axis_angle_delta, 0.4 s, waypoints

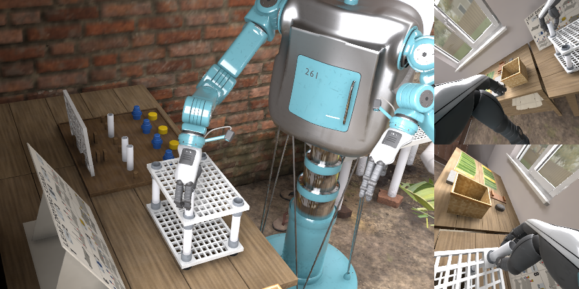R 641 -91 219, -1 2 -100, 94 33 0, 17, tips 15 29 124, 22 64 125, 4 58 124. L 387 272 310, 0 0 -100, -100 0 0, 96, tips 15 12 123, 21 -106 124, 4 -106 125. Base. Camera 1481 523 1037, -71 -46 -53, -58 81 7

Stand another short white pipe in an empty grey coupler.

right position: -0.2 -0.3 4.6; rotation: -0.68 0.20 -0.71 0.7; gripper: 3.9; thumb: 0.0 -0.9 0.1; index: 0.0 1.0 0.1; middle: 0.0 1.6 0.1
left position: 0.0 0.0 0.0
base: 0.0 0.0 0.0
